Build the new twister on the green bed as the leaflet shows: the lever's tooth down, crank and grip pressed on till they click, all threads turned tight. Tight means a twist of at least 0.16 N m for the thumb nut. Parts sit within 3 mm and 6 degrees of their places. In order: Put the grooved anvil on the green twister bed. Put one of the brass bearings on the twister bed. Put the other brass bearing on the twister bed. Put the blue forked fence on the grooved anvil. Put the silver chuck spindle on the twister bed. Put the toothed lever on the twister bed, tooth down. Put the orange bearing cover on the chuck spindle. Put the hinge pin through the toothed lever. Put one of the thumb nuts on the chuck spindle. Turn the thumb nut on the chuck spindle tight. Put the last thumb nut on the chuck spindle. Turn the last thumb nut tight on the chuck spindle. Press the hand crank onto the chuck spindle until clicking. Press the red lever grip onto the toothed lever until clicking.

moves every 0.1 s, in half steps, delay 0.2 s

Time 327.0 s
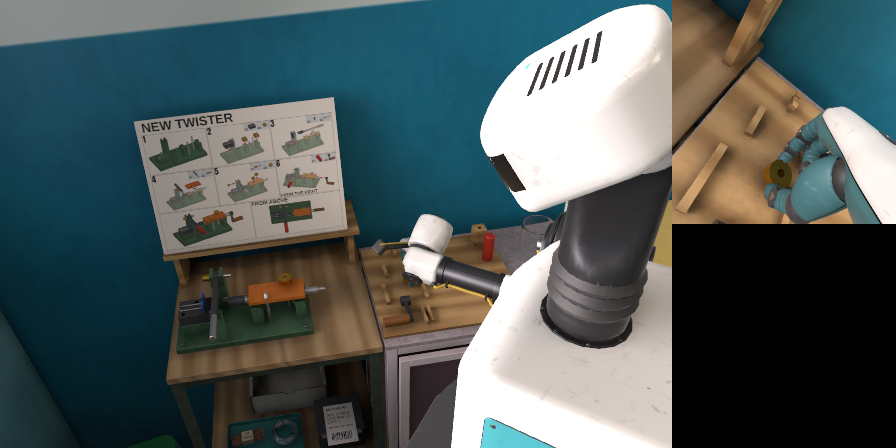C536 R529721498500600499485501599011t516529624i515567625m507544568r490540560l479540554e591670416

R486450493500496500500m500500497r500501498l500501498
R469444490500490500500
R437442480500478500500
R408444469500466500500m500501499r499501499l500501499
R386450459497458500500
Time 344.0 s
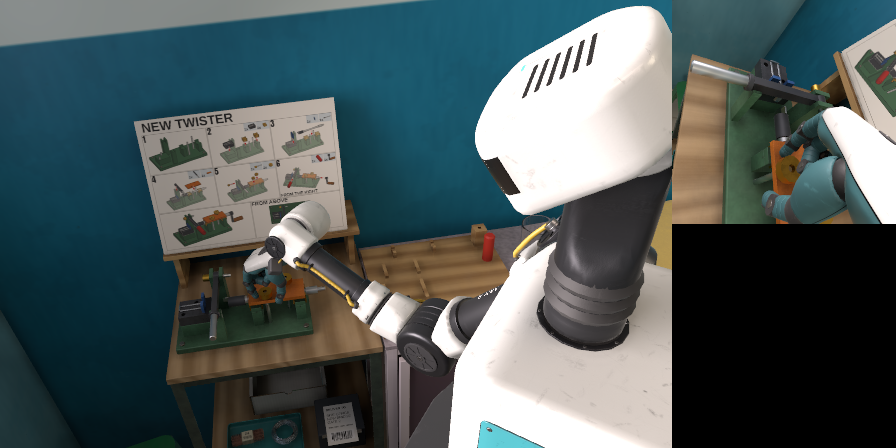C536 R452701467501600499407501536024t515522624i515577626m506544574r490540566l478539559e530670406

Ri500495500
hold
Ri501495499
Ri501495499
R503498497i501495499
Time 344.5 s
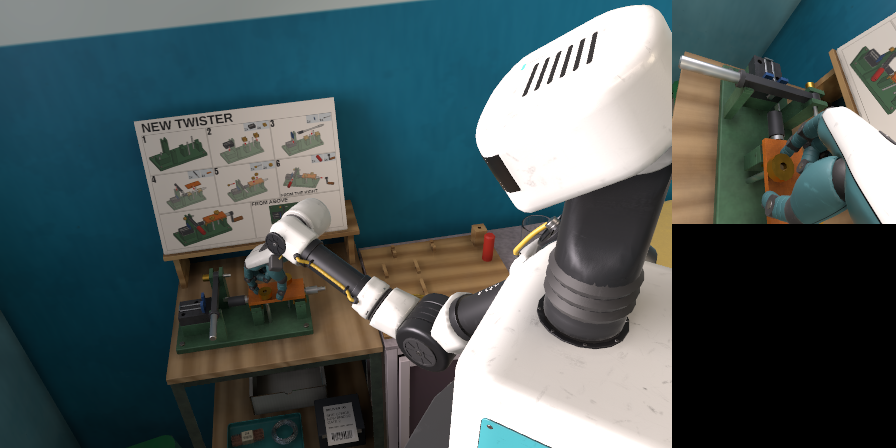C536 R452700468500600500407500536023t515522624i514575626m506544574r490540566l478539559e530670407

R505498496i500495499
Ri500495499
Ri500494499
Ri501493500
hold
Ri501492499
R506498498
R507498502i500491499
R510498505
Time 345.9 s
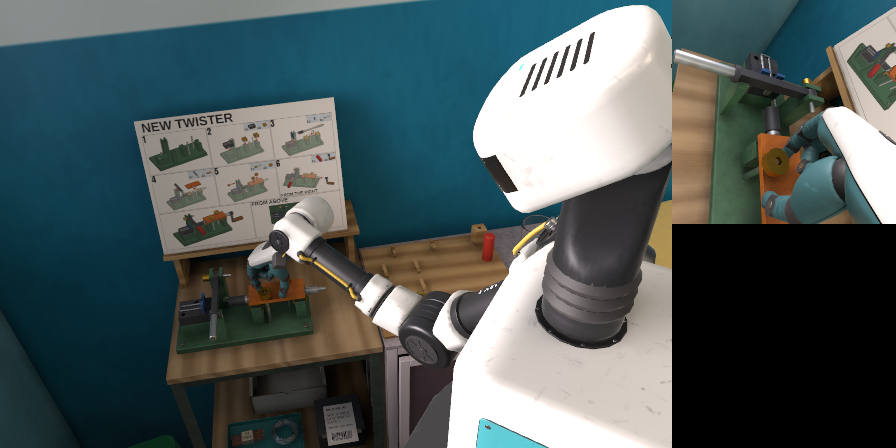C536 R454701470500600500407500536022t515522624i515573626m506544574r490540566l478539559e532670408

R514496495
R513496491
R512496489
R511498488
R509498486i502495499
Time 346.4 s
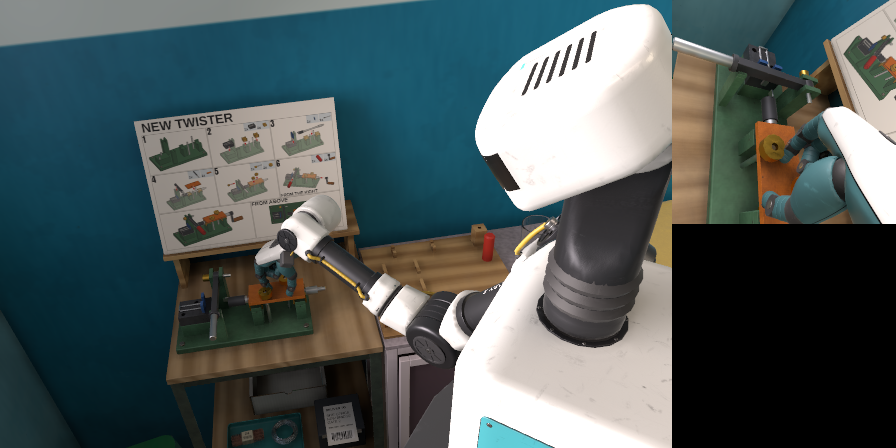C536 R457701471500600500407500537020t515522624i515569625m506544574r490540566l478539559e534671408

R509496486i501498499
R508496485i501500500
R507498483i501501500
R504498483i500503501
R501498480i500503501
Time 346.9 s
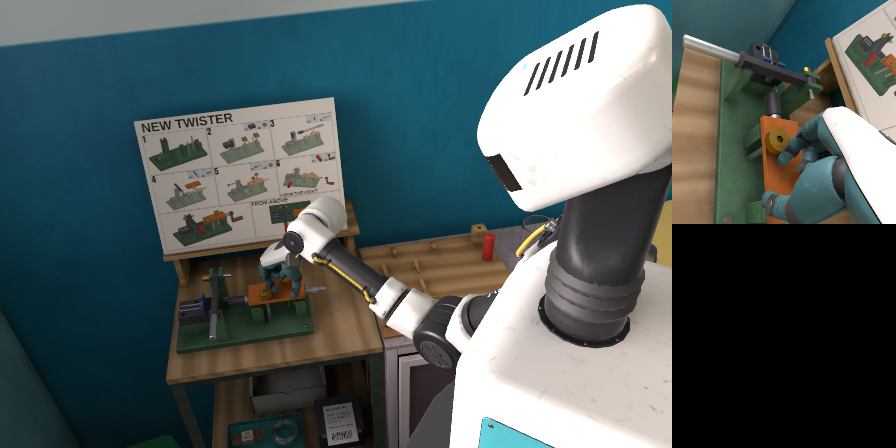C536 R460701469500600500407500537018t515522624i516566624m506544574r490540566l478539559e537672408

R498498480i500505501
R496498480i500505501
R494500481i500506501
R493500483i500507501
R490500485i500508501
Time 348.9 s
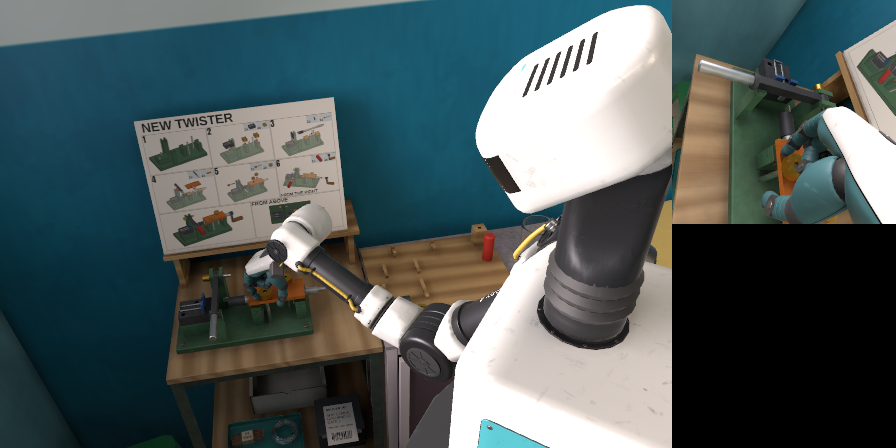C536 R453701464500600499407501536024t515522624i514578625m506544574r490540566l478539559e531672404

R499496511i500494500
R502496511i500495500
R504496510i500495499
R505496509i500494499
hold
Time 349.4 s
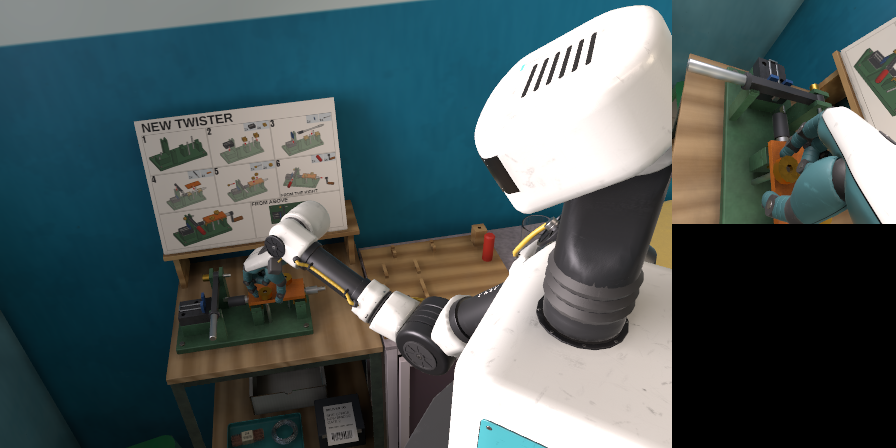C536 R452701466500600499407500536022t515522624i515574626m506544574r490540566l478539559e530670405

hold
Ri500494499
R504498499i500493499
R502498499
R494496500i500492499
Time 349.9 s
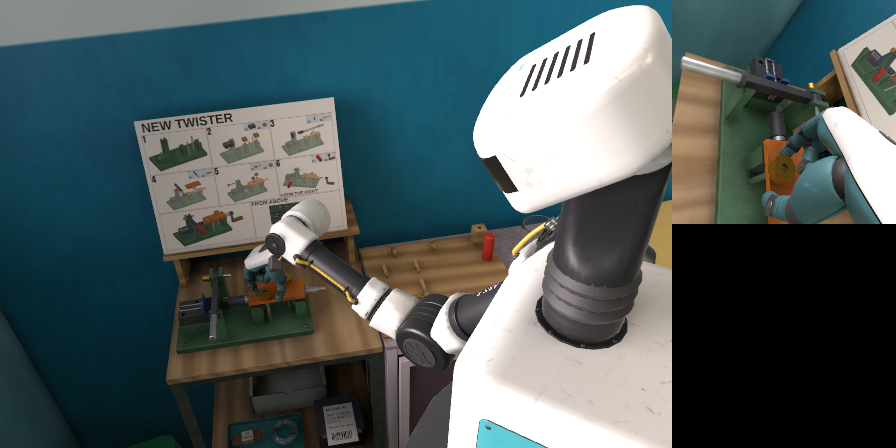C536 R452701468500600500407500536022t515522624i515574625m506544574r490540566l478539559e530670406

R490494501
R493496501
Ri501496500
R500496497
Ri501499500
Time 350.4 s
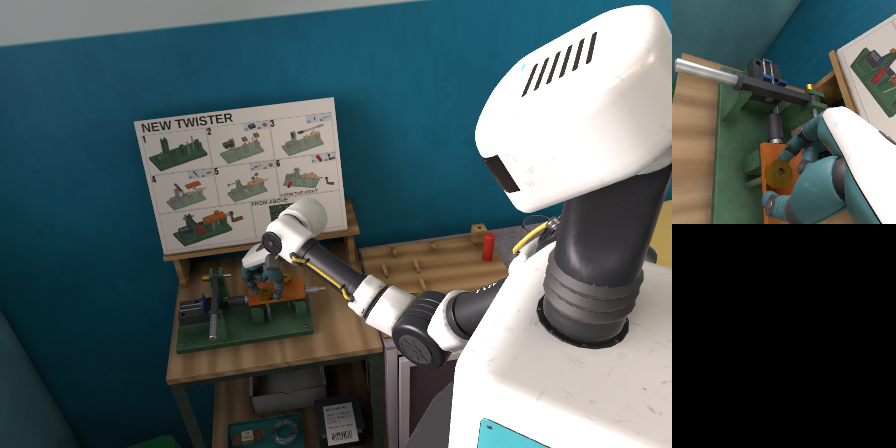C536 R451701469500600500407501536019t515522624i515568625m506544574r490540566l478539559e529668407

hold
Ri500500499
Rt500506500i500499500
Ri499501500
Ri500502501
Rt500505500i500502500
Rt500505500
Rt500507498i500493498
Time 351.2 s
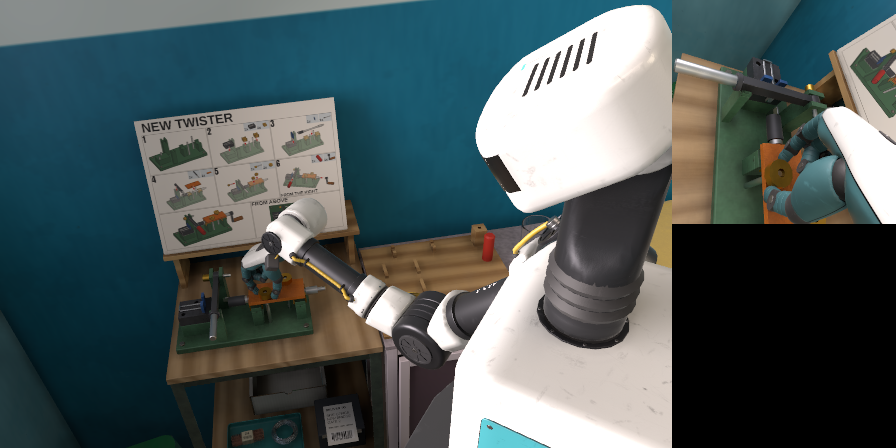C536 R451701468500600499407501536014t515528625i516570625m506544574r490540566l478539559e528668407

Rt501517494i502481495m500500497r500500497l501500498
Rt503528489i504472490
Rt502521493i503480494m500500497r500500497l501501497
Rt501517495i502484496m500500497r500500497
Rt501520493i503482495m500500497l501500498
Rt501524491i503479493m500500497r500500497l500500498
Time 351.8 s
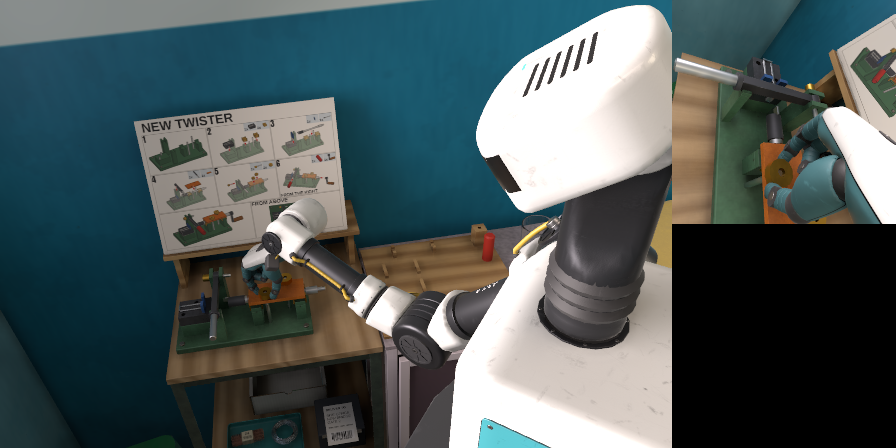C536 R451701469500600499407501536011t516530624i516567625m506544571r490540563l479539557e528668407

Rt502526490i504476491m500500497l500500498
Rt502529488i504473489m500500497r500501497l500500498
R500496497500514500500m500500497r500501497l500501498
R499496496500534500500m500500497l500501498
R499496496500550500500r500501498
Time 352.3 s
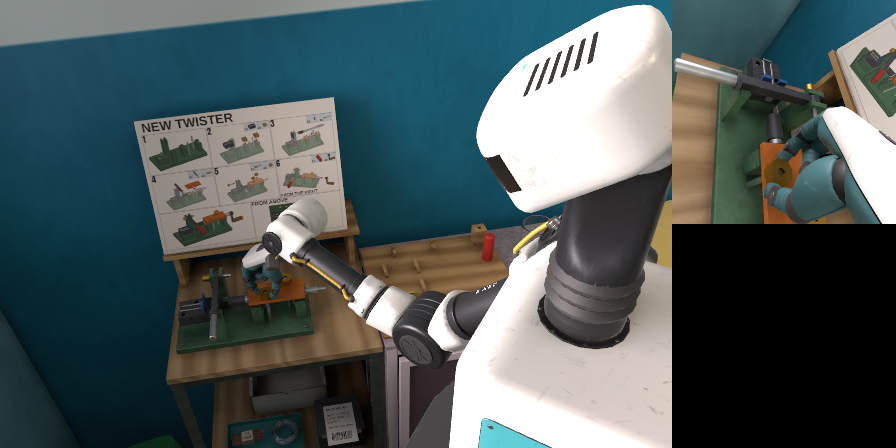C536 R451701469500600500407500536010t516530624i517567625m506544566r490540559l479540554e528669407

R499496496500556500500
R499496498500558500500t506528488m500501499r500501499l500501499
R500496500502558499500
R502494499502558499500t511528489r499501499
R502494499502558499500
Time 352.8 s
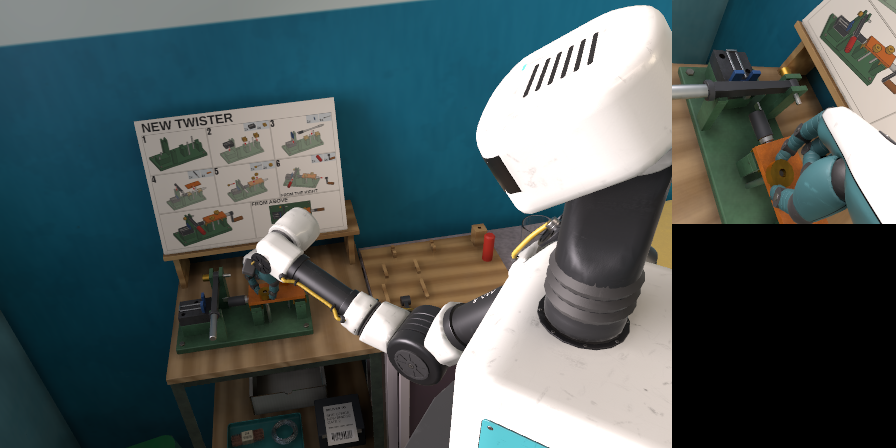C536 R450701468500600499427501569009t509531623i518565625m506544563r490542557l478541551e525670400

R502494499502558499500t514528489i501475490
R502494499502558499500
R502494499502558499500t516529488r500501500
R502494496500560500500
R502494496500550500500
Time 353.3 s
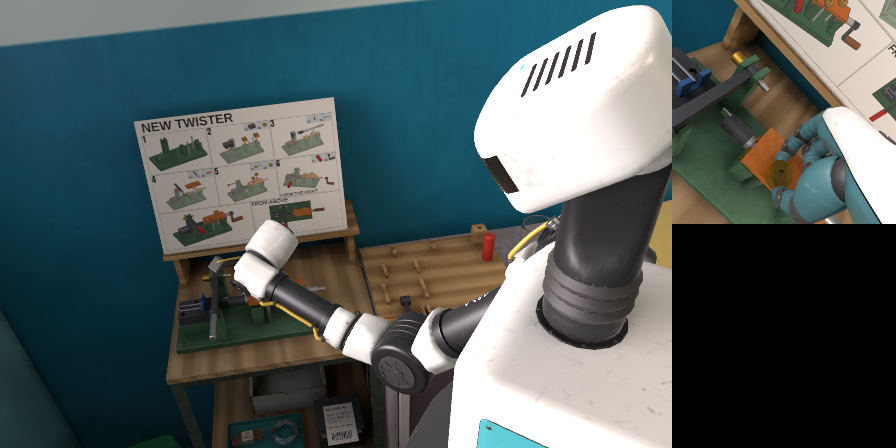C536 R450701469500600499468501595009t508531623i518564624m506545563r490542556l478542551e519668395

R500496497500484500500t517529488
Rt519529488
hold
hold
hold
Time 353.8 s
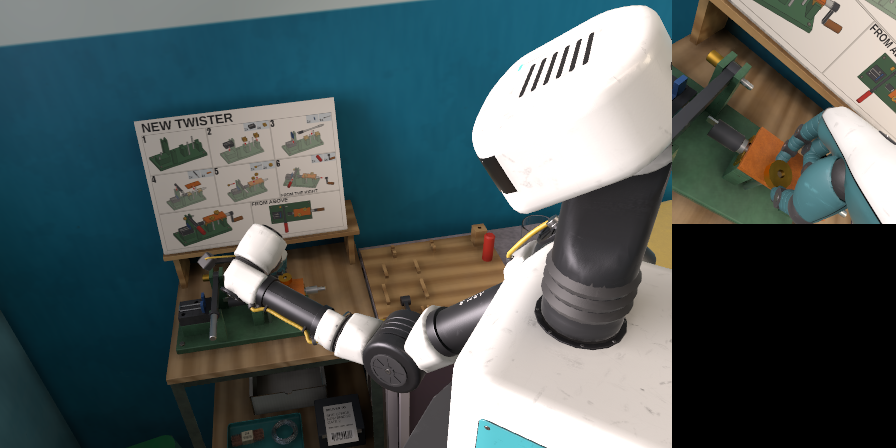C536 R451701469500600500481500598010t510530624i518565625m506545563r490543556l478542551e517666394

Rt510518494i500485495
Rt502503499i500497499
Rt500498500i500502500
Rt501497500i501504500
Rt502492500i500507500m500499502r500499501l500499501
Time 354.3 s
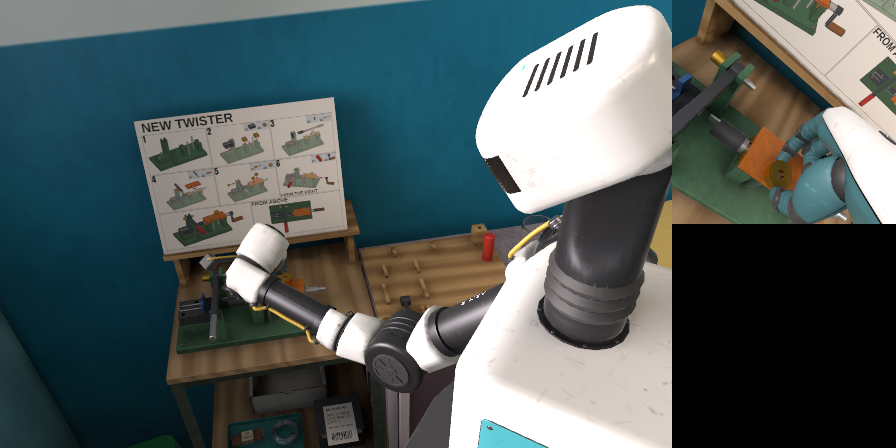C536 R450701469500600499480501598012t510528623i517565625m506545563r490543556l478542551e517666395

Rt504492501i499508501m500499505r500500503
Rt504494501i498503501m500498507r500499504l501498505
Rt503499500m500499507r500497505l501499504
Rm500500506r500498506
Ri499499500l500499504
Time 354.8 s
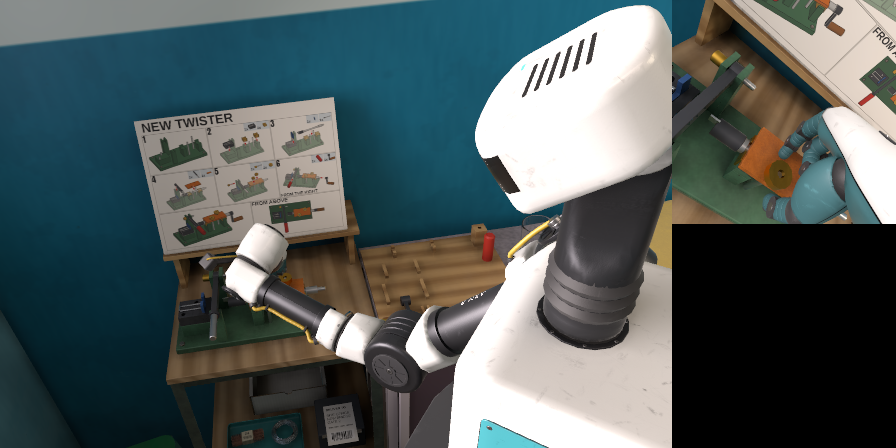C536 R450701469500600499480501598024t514519624i516573626m506543569r490542560l478540554e517666394

Ri499500500r500501503l500499504
Rm500500501r500500502
hold
hold
R500484497
R500470497
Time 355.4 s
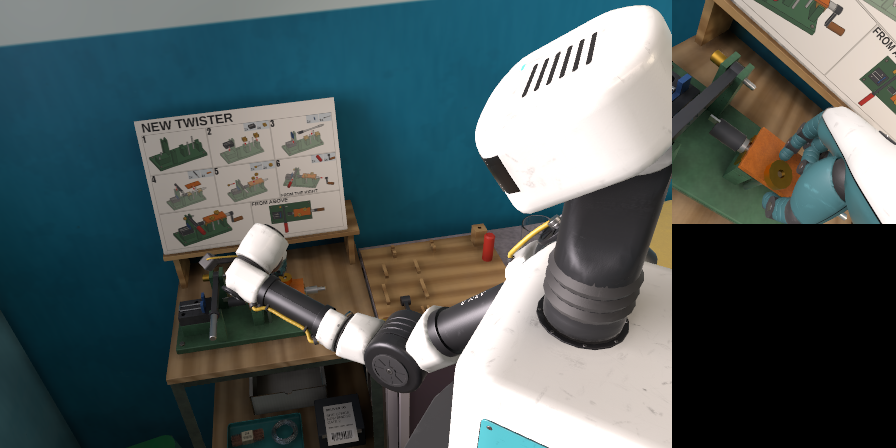C536 R450701469500600499480501598022t515521624i515573626m506543574r490540566l478539559e517666394

R499460498
R499460498
R500470497
hold
hold
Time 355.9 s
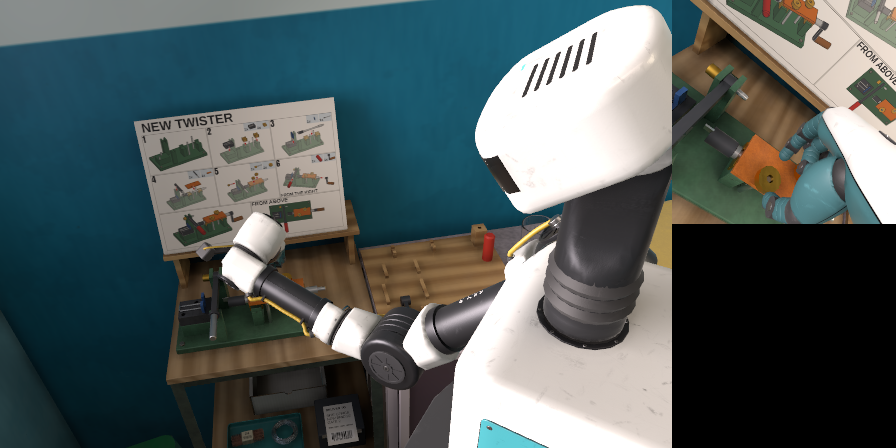C536 R450694469500600499480500598022t515521624i515573626m506543574r490540566l478539559e516665395

R500496497
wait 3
Rt500498501i500503501m500500503
Rt500489502i501513501m499500516
Rt500478501i503523500m498518538
Rt501472499i506524499m498548546
Rt501478497i505517498m500559532
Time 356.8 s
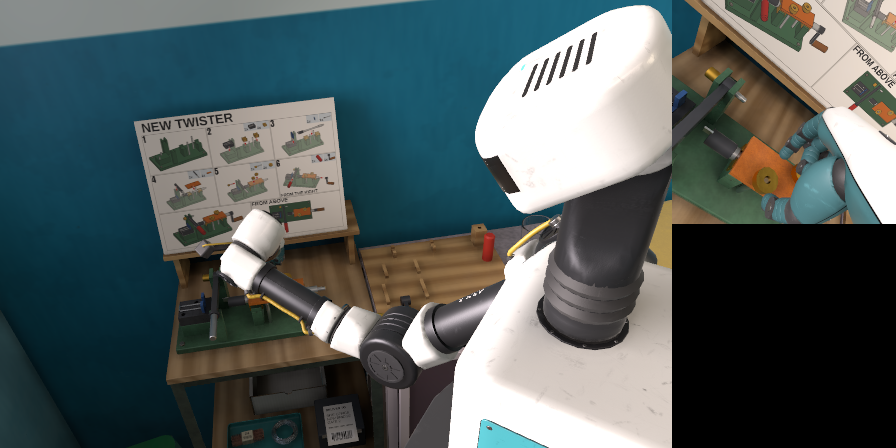C536 R450693469500600499480501598027t515517625i515577627m506542579r490540566l478539559e515664395

Ri506511498m502541512
Rm502522501
hold
hold
hold
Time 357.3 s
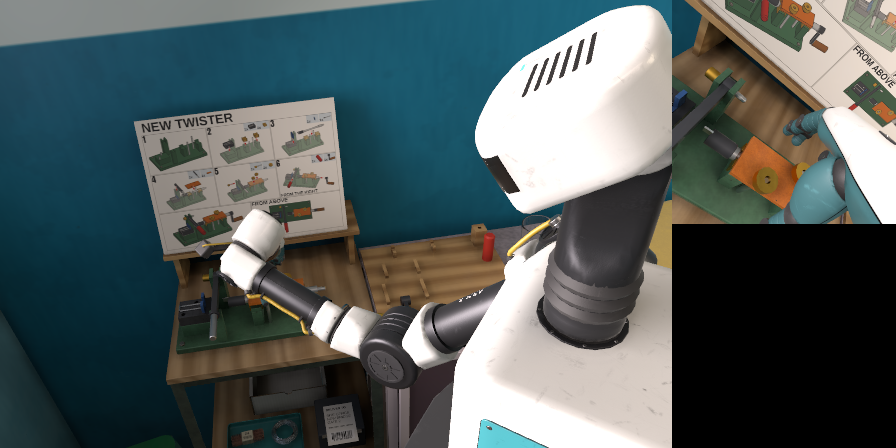C536 R450693469500600499480501598096t516489623i523606624m506602626r490540566l478539559e515664395

R523492511494488500500t500503501i500498501m500498500
R547486526487474501500t500518502i500488501m500488500
R569486535484460503500
R573488534483454505500i500488500m500489500
R575494530483450502500t499510500i500489500m500489500
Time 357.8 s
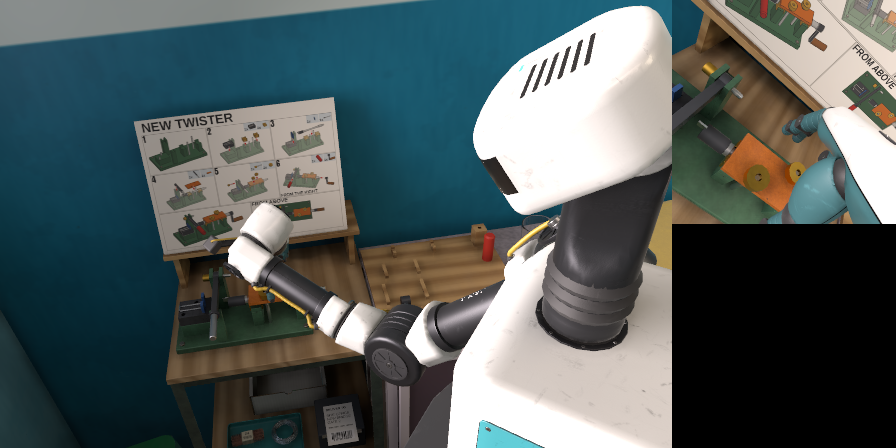C536 R456692472500600494470506595085t515498625i524598626m506599626r490540566l478539559e522667401

R573496526484448500500t499512500i500488500m500489500
R574502520487448501500t500513500i500489500m500488500
R576506516486448502500t500510500i500489500m500488500
R576508513486446502500t500509500i500488500m500488500
R579510511486446502500t500509500i500487500m500487500
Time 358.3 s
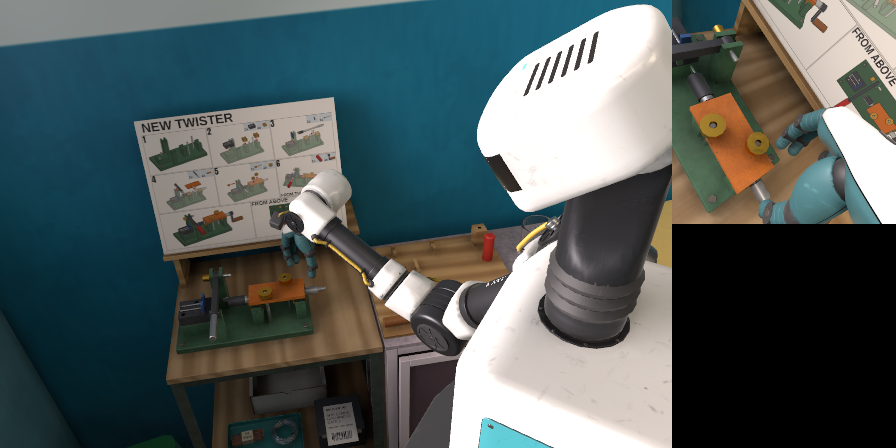C536 R472692478504598483436515575052t515516625i524581626m506583626r490540566l478539559e539669415

R583512507486446505500t500500499i500498500m500497500l501500500
R586514504484448506500t501509498i499495499m500495498r500500499l501500499
R591514500485448510500t500504500i500496500m500495500r500500501l501500500
R595516499485448513500t501510498i499493499m500494498r500500499
R601520496485450516500t502518494i499489497m500490497r500500497l500501498
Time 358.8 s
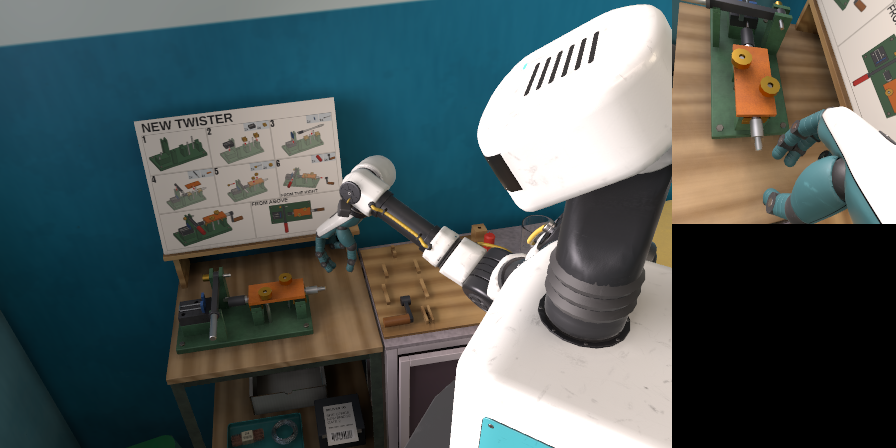C536 R492696481511596475409520536029t515525624i524569625m506570625r490540566l479539559e562664429

R604522494485452519500t500503499i500498499m500498499r500501500l500501500
R604528488487458522500t500508498i500496499m500496499r500500499l500500499
R594534486489464523500t499493503i501503502m500502502r500500502l500500501
R566544482493478517500t499491503i501504502m500503502l500500501
R532548479497490508500
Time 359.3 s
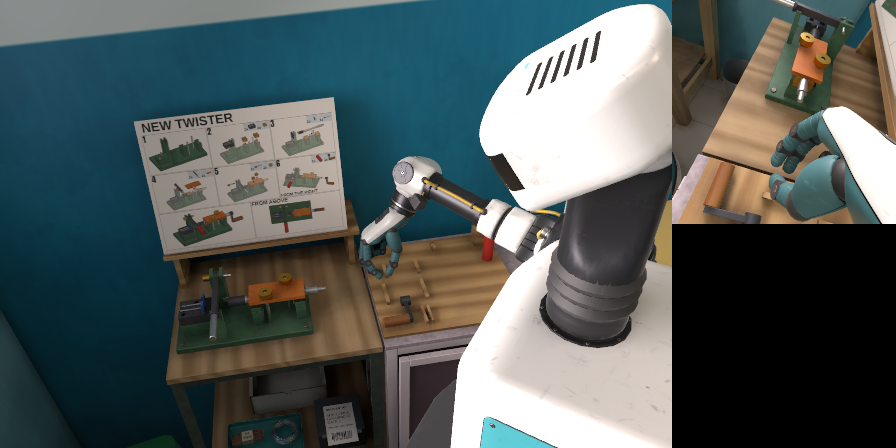C536 R516701480510594469401508494007t516538622i523560624m506561623r490541565l479540558e585653436

R510534484
Ri500501500
R500500497500500500500
hold
R500496497
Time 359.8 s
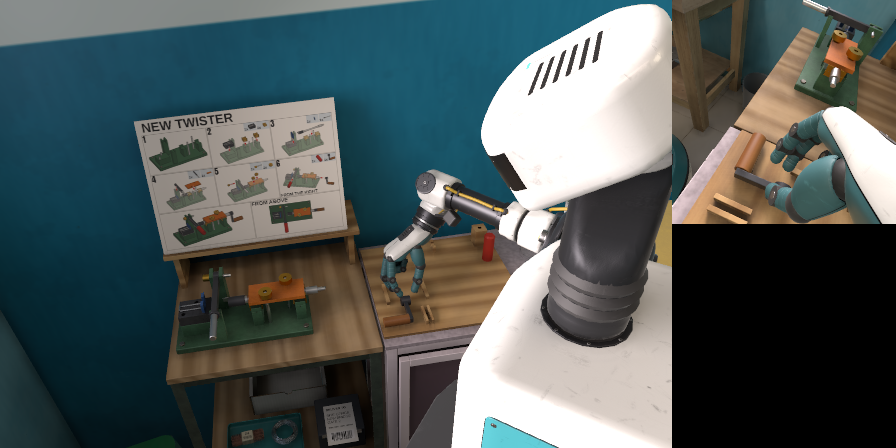C536 R525710477506594467401500483019t515530625i524564626m506564625r490540566l478539559e591652435

R500508494
R501528489
R501546483
R501550480
R501540483
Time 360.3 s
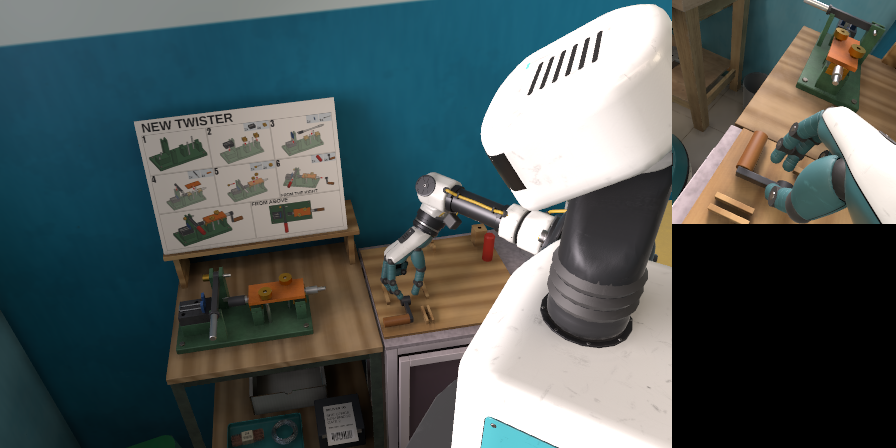C536 R526713476506594466401500483019t515529625i524564626m506564625r490540566l478539559e590653434

R501518489500500500500
hold
hold
hold
hold
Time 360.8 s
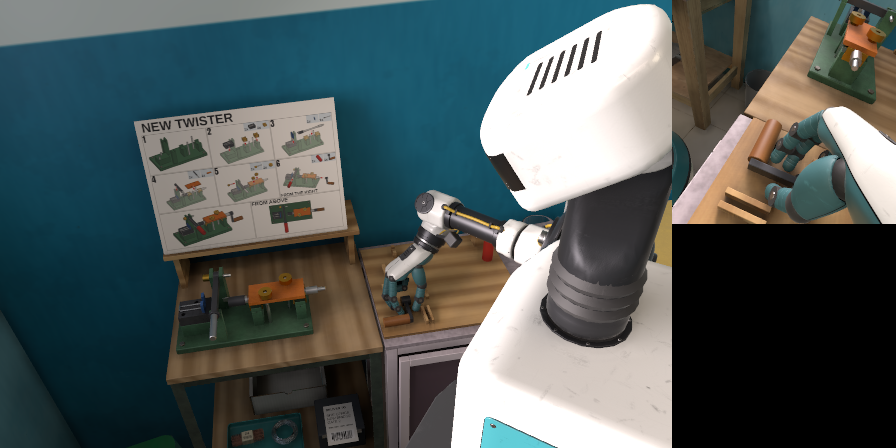C536 R526721473506594466401500483020t515529625i524564626m506564625r490540566l478539559e589657432

hold
R499496498
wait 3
Rt500506500i500494500m500495500
hold
Rt500506500i500494500m500495500
Rt500505500i500494500m500495500
Rt500505500i500494500m500495500
Rt500500499m500495500
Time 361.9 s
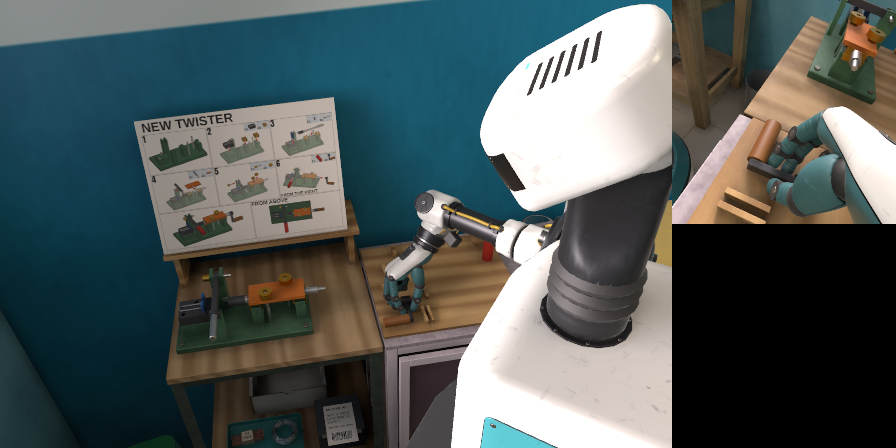C536 R526721473506594466401500483008t515535625i524558626m506559625r490540566l478539559e589657432

Rt500506498i499495498m500498499
Rt502518493i498492496m499494496r500500498l501500498
Rt503529488i497488495m499490494r500500497
Rt503523491i497490496m499491495l501500497
Rt503521492r500500497
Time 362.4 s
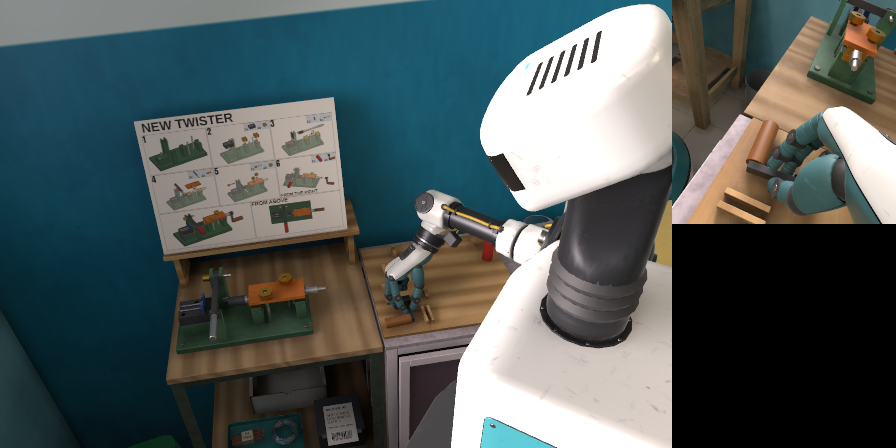C536 R526721473506594466401500483003t515537624i524554625m506556625r490540565l479539558e589657432

Rt503520492r500500497l500500498
Rl500500498
Rr500500497l500500498
hold
R499494498r500501497l500501498
R499480498
R496462498500502500500
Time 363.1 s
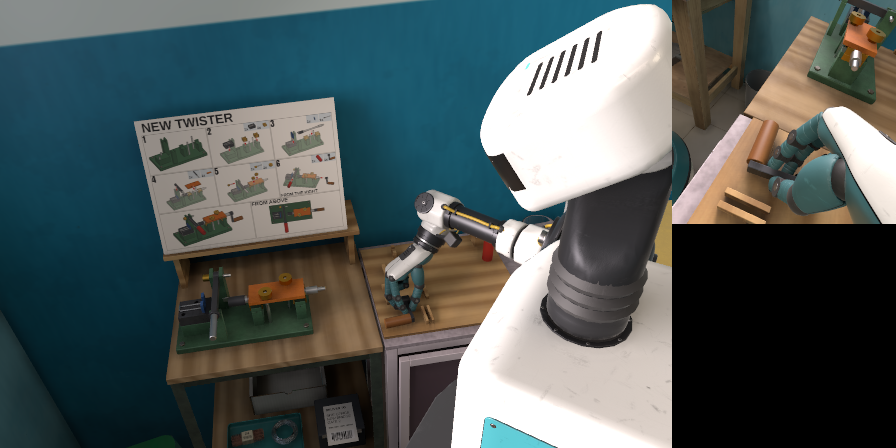C536 R526721473506594466401500483003t514537624i523555626m506556625r490540559l479540554e589657432

R489452502500512497500r500501498l500501498
R475454508500526494500
R461466516502544490500t504523491i498488495m500490495l500501499
R453480520501556489500t504526489i497487494m500489494r499502499
R452488521502562490500t504528488i497486494m500488494
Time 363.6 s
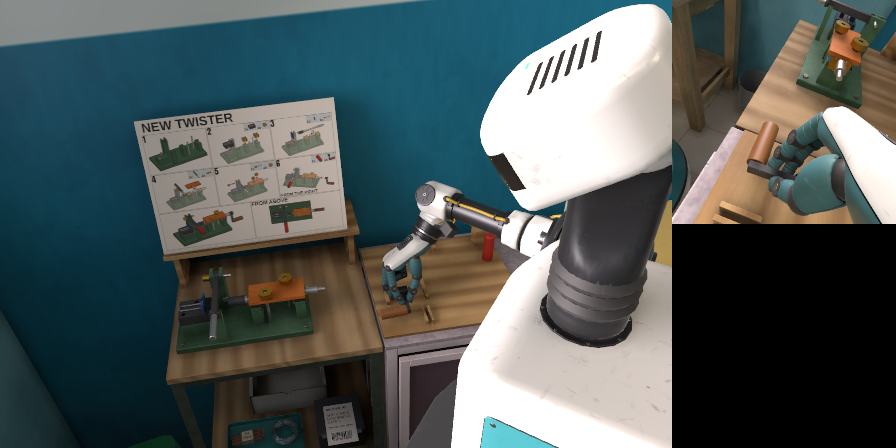C536 R523713474505594466400502491003t514538624i523555626m506556625r490542556l478541551e593654433

R453492520502562490500
R458494519503562492500
R462496517503560492500m498487493
R466498516503562495500
R468498515503564495500
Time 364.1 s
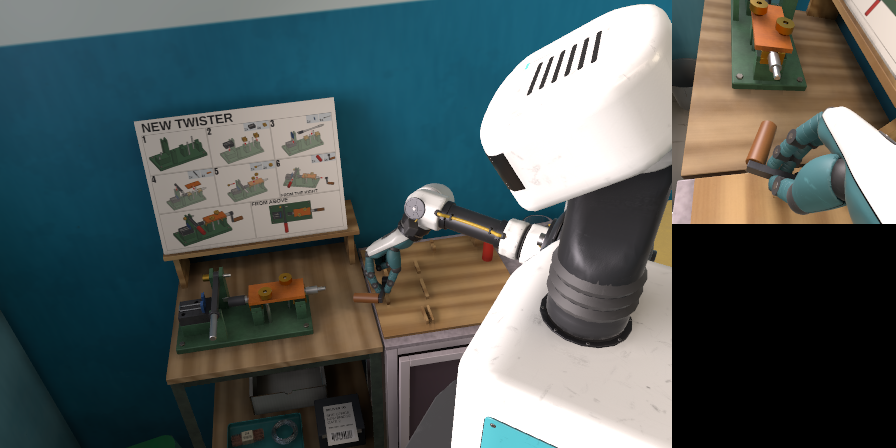C536 R511711480495594467411511545002t515538624i524555626m508556625r490543556l478542551e592659429

R472498514503566495500
R474496513505566496500
R477496510503566497500
R480496507503566497500
R481496506503568497500
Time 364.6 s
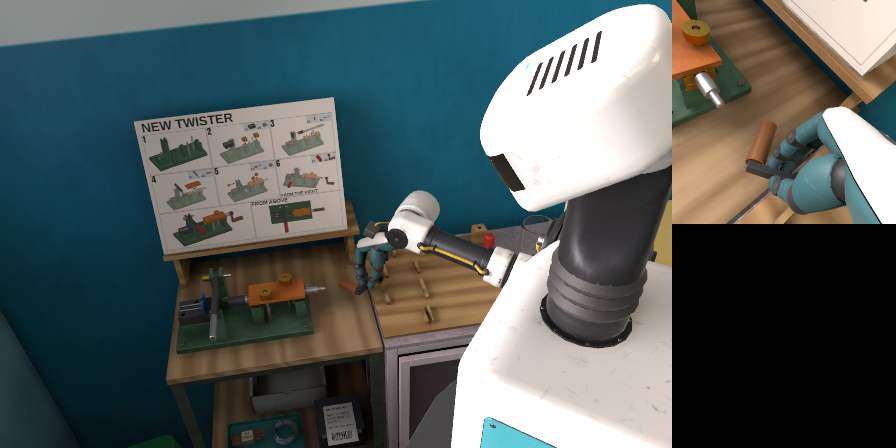C536 R504711485484595474443513582002t515538624i524555626m508556625r490543556l478542551e585667422

R486496505506568498500
R486494502506568498500
R487496501504566499500
R487494501504566499500
R489494499504568499500t505527488
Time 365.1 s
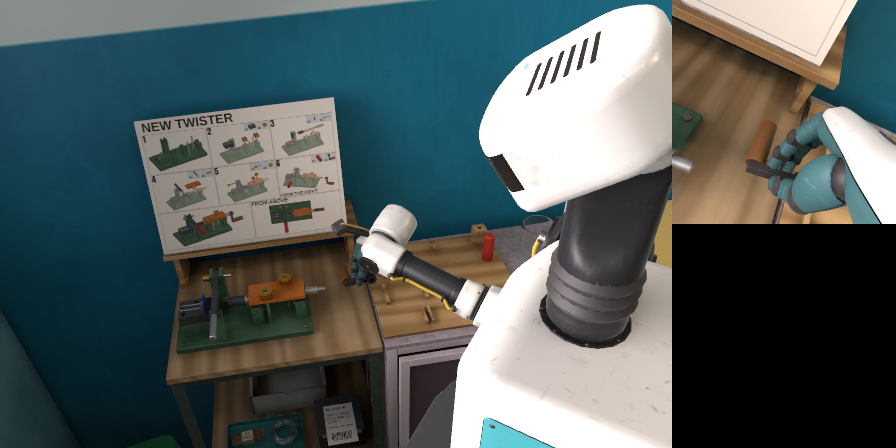C536 R500710487474596489497510599002t515538624i524555626m508556625r490543556l478542551e571677412

R489494496504568499500
R488494495504568499500
R486492493506566498500
R485490492506566498500
R485490492507566499500
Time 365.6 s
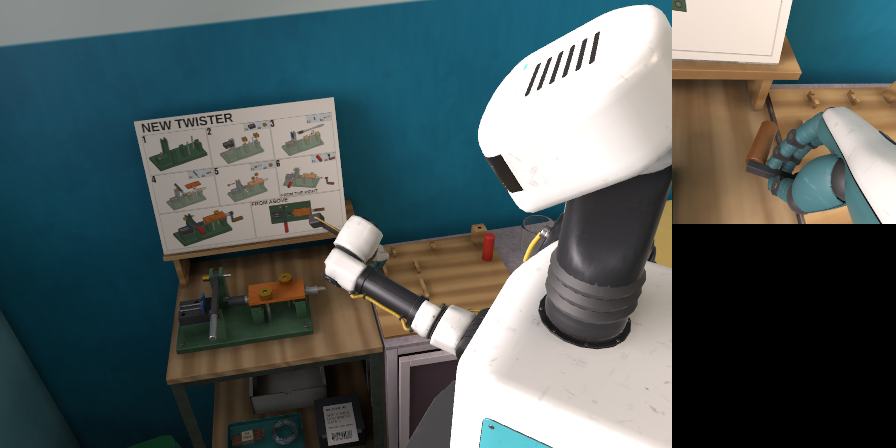C536 R496709488474596510556507583002t516538624i525555626m508556625r490543556l478542551e548678405

R482490492507566499500
R479490489509566498500
R475488487509564498500
R466488485507556499500
R458490486506544500500
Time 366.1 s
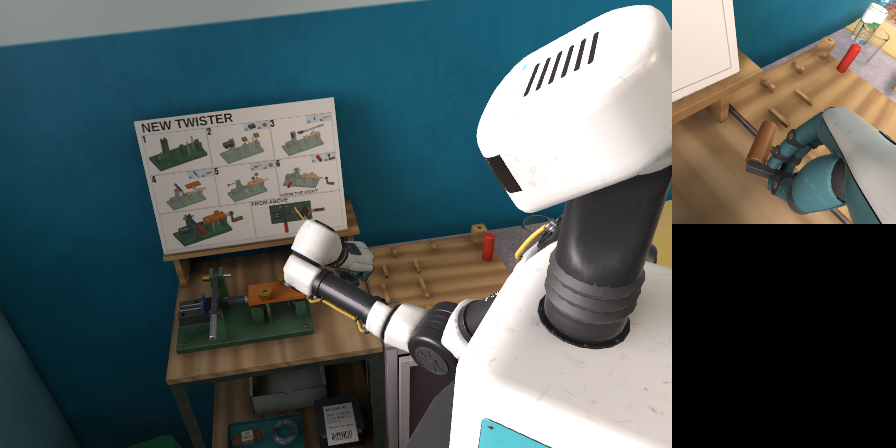C536 R493708487484595526589502545002t516538624i525555626m508556625r490543556l478542551e533672405

R468492488503526500500
Rm497486492
R500494497500502500500
R503496497
Rm500487494
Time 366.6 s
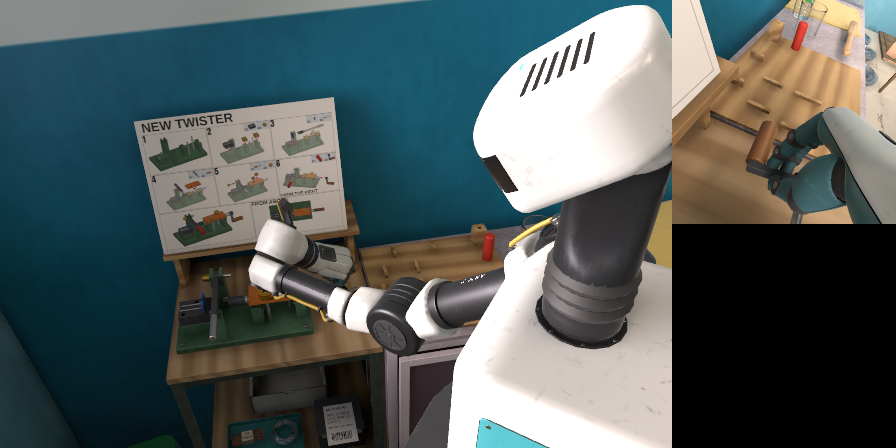C536 R486707485495594533599500515002t515538624i525555626m507556625r490543556l478542551e519661408

R500496497502500499500
R496496495505502496500
R493496495505502493500
R493494495505504493500
R493494495505504493500
